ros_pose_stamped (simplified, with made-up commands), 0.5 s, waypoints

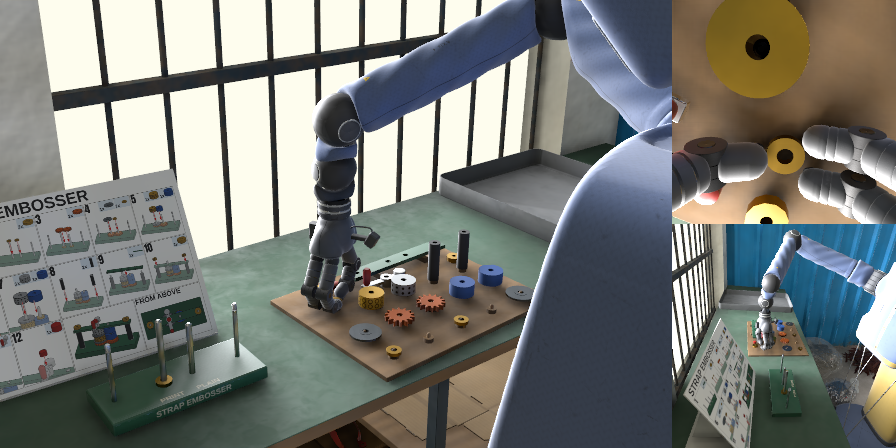R 745 -137 831, 0 0 -100, -35 94 0, 20, tips 0 -22 158, 15 21 160, -15 21 160. Camera -291 751 1581, 70 -60 -40, -65 -76 0
pose: {position: {x: 0.7446, y: -0.1370, z: 0.8309}, orientation: {x: 0.179, y: -0.984, z: -0.001, w: 0.001}}
gripper: {position: 0.0204}
thumb: {thumb_x: 0.0000, thumb_y: -0.0221, thumb_z: 0.1584}
index: {index_x: 0.0152, index_y: 0.0209, index_z: 0.1599}
middle: {middle_x: -0.0152, middle_y: 0.0207, middle_z: 0.1598}

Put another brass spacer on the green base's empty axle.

pose: {position: {x: 0.7440, y: -0.1375, z: 0.8291}, orientation: {x: 0.179, y: -0.984, z: -0.001, w: 0.003}}
gripper: {position: 0.0142}
thumb: {thumb_x: 0.0000, thumb_y: -0.0210, thumb_z: 0.1579}
index: {index_x: 0.0152, index_y: 0.0160, index_z: 0.1604}
middle: {middle_x: -0.0152, middle_y: 0.0144, middle_z: 0.1594}
